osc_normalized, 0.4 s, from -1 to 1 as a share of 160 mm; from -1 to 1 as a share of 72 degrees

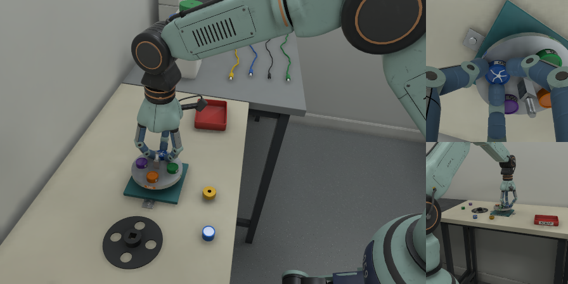R 553 -97 57, 1 -1 -100, -2 100 -1, 20, tips 0 -18 146, 16 9 146, -15 8 146. Camera 392 411 547, 7 -76 -65, -98 -16 8

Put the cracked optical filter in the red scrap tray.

[0.002, 0.003, 0.022, 0.000, 0.000, 0.000, 0.92, 0.000, 0.000, 0.000, 0.006, 0.003, 0.004, 0.000, 0.000, 0.000]
